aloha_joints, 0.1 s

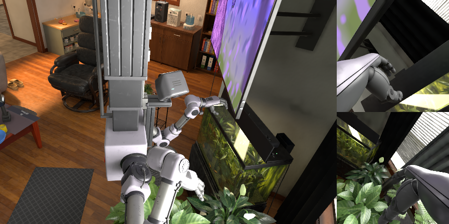R joints 65 96 133 -66 106 -135, 210 -317 1331, 0 0 -100, 100 0 0, 96, tips 15 -12 123, 26 105 124, 5 106 125, -16 106 122, -40 102 103. L joints 31 12 123 4 -72 8, 615 324 1232, 71 5 -70, -70 -4 -71, 53, tips 15 -13 124, 24 -81 126, 5 -81 125, -14 -81 122, -35 -81 109. Torso joints 554. Base. Camera -17 -843 2097, 19 78 -59, 98 -16 11
[0.546, 0.204, 2.142, 0.069, -1.251, 0.142, 0.55, 0.015, -0.013, 0.124, 0.024, -0.081, 0.126, 0.005, -0.081, 0.125, -0.014, -0.081, 0.122, -0.035, -0.081, 0.109, 1.135, 1.679, 2.327, -1.151, 1.850, -2.353, 1.00, 0.015, -0.012, 0.123, 0.026, 0.105, 0.124, 0.005, 0.106, 0.125, -0.016, 0.106, 0.122, -0.040, 0.102, 0.103, 0.554, 0.000, 0.000, 0.000]

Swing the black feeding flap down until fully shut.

[0.567, 0.199, 2.099, 0.070, -1.229, 0.134, 0.55, 0.015, -0.013, 0.124, 0.024, -0.081, 0.126, 0.005, -0.081, 0.125, -0.014, -0.080, 0.122, -0.035, -0.081, 0.109, 1.132, 1.682, 2.327, -1.152, 1.847, -2.354, 1.00, 0.015, -0.012, 0.123, 0.026, 0.105, 0.124, 0.005, 0.106, 0.125, -0.016, 0.106, 0.122, -0.040, 0.102, 0.103, 0.554, 0.000, 0.000, 0.000]
